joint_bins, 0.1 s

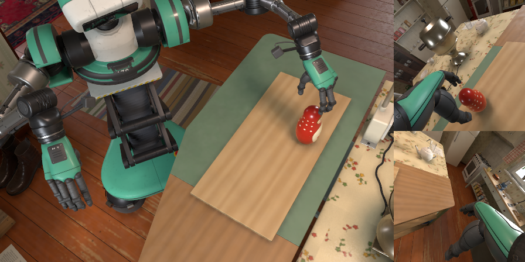R joints 95 44 -47 104 -120 103 -136, 578 -187 1036, 0 0 -100, 100 0 0, 96, tips 15 -12 123, 21 106 124, 4 106 125, -13 107 122, -28 104 102. L joints 51 90 -18 100 80 -73 23, 530 492 971, 1 -1 -100, -98 -21 -1, 76, tips 15 -1 124, 24 -92 126, 6 -92 125, -10 -40 66, -21 -39 59. Torso joints 146. Camera 1080 -20 1774, -58 16 -80, 35 93 -7

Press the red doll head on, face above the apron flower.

128 128 128 127 128 128 128 255 128 128 128 128 128 128 128 128 128 128 128 128 128 128 128 132 146 119 140 140 137 133 204 128 128 128 128 128 128 128 128 128 128 128 128 128 128 128 128
